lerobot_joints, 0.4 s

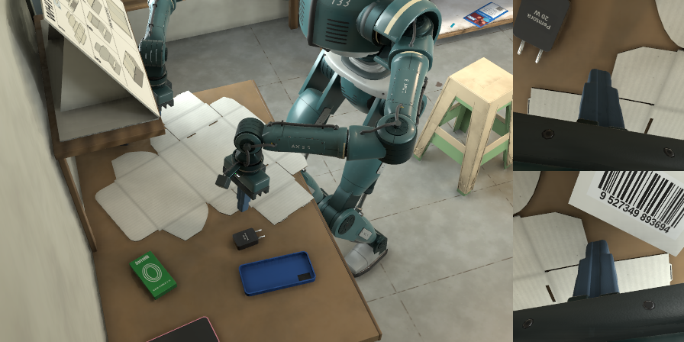R joints 82 36 -86 86 78 -84 50, 545 -176 36, 13 0 -99, 1 -100 0, 0. L joints 81 39 -85 87 77 -84 48, 548 203 35, 15 0 -99, 0 -100 0, 0. Torso joints 330. Base. Camera 1095 977 1184, -41 -54 -74, -78 63 -3
{"right_j1.pos": 82.4, "right_j2.pos": 35.6, "right_j3.pos": -86.4, "right_j4.pos": 86.0, "right_j5.pos": 78.1, "right_j6.pos": -84.1, "right_j7.pos": 50.3, "right_grip.pos": 0, "left_j1.pos": 81.1, "left_j2.pos": 39.4, "left_j3.pos": -84.8, "left_j4.pos": 87.1, "left_j5.pos": 76.7, "left_j6.pos": -83.6, "left_j7.pos": 47.9, "left_grip.pos": 0, "t1.pos": 329.9, "forward.pos": 0.0, "left.pos": 0.0, "turn_left.pos": 0.0}

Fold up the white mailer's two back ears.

{"right_j1.pos": 81.9, "right_j2.pos": 35.3, "right_j3.pos": -86.6, "right_j4.pos": 85.3, "right_j5.pos": 77.6, "right_j6.pos": -83.5, "right_j7.pos": 50.0, "right_grip.pos": 0, "left_j1.pos": 80.7, "left_j2.pos": 39.3, "left_j3.pos": -84.9, "left_j4.pos": 87.0, "left_j5.pos": 76.4, "left_j6.pos": -83.2, "left_j7.pos": 48.0, "left_grip.pos": 0, "t1.pos": 329.7, "forward.pos": 0.0, "left.pos": 0.0, "turn_left.pos": 0.0}
